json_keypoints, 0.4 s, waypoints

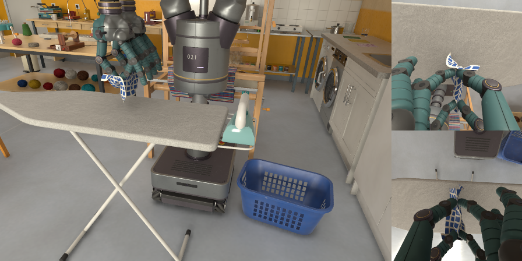R 523 -221 1034, 0 1 -100, -6 100 1, 0, tips 0 -14 232, 37 124 232, 0 14 235, -37 124 232. L 667 -209 1032, 0 1 -100, 6 -100 -1, 0, tips 0 14 229, 37 -124 232, 0 -15 230, -37 -124 232. Camera 1642 345 1340, -87 -19 -46, -23 97 3
{"right": {"points": [523.0, -221.8, 1153.9, 523.9, -231.0, 1033.8, 522.7, -211.1, 1033.9], "thumb": [0.0, -13.7, 232.2], "index": [36.8, 123.9, 231.7], "middle": [0.0, 14.2, 234.7], "ring": [-36.8, 124.1, 231.8]}, "left": {"points": [666.6, -210.4, 1151.5, 667.4, -219.3, 1031.4, 666.3, -199.3, 1031.6], "thumb": [0.0, 13.6, 229.2], "index": [36.8, -124.4, 232.5], "middle": [0.0, -14.5, 229.9], "ring": [-36.8, -123.7, 232.0]}}

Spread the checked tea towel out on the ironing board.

{"right": {"points": [522.0, -217.5, 1165.4, 521.2, -226.5, 1045.3, 521.2, -206.4, 1045.5], "thumb": [0.0, 12.6, 219.3], "index": [36.9, 124.7, 231.8], "middle": [0.0, -25.3, 213.9], "ring": [-36.9, 124.9, 231.9]}, "left": {"points": [667.3, -211.5, 1163.9, 667.3, -221.3, 1043.9, 667.2, -201.3, 1043.9], "thumb": [0.0, -4.7, 220.1], "index": [36.9, -124.8, 232.3], "middle": [0.0, 11.6, 217.1], "ring": [-36.9, -123.8, 231.9]}}
